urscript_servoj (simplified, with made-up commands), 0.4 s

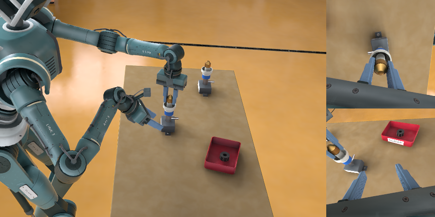R joints 39 48 -47 127 28 -75 -132, 502 -170 969, 74 16 -65, 21 -98 0, 65. L joints 77 -8 -59 40 -123 100 102, 581 -18 957, 0 0 -100, -87 50 0, 26. Torso joints 402. Base. Camera 259 -1529 1997, 16 80 -57, 99 -15 6
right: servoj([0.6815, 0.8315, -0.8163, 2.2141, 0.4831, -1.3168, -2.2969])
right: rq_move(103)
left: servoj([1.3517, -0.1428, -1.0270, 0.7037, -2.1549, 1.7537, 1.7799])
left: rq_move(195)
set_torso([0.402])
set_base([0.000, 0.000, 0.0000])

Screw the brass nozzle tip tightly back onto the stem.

right: servoj([0.6829, 0.8304, -0.8166, 2.2125, 0.4841, -1.3175, -2.2978])
left: servoj([1.3748, -0.1240, -1.1006, 0.7036, -2.0692, 1.7233, 0.8790])
left: rq_move(255)
set_base([0.000, 0.000, -0.0002])
